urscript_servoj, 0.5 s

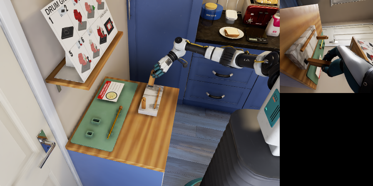R joints 17 57 59 118 -70 -134, 491 -525 118, 75 5 -66, 12 97 20, 9, tips 16 33 124, 24 58 125, 7 56 125, -10 43 56, -22 42 51. Torso joints 446. Base. Camera 469 524 979, 7 -71 -70, -99 -10 0
servoj([0.2986, 1.0007, 1.0381, 2.0610, -1.2216, -2.3338])
rq_move(231)
set_thumb([0.016, 0.033, 0.124])
set_index([0.024, 0.058, 0.125])
set_middle([0.007, 0.056, 0.125])
set_ring([-0.010, 0.043, 0.056])
set_little([-0.022, 0.042, 0.051])
set_torso([0.446])
set_base([0.000, 0.000, 0.0000])

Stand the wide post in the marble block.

servoj([0.3503, 0.9666, 0.9844, 2.0029, -1.2745, -2.3867])
rq_move(255)
set_thumb([0.017, 0.050, 0.117])
set_index([0.023, 0.050, 0.122])
set_middle([0.006, 0.047, 0.120])
set_little([-0.021, 0.042, 0.051])
set_base([0.000, 0.000, -0.0001])
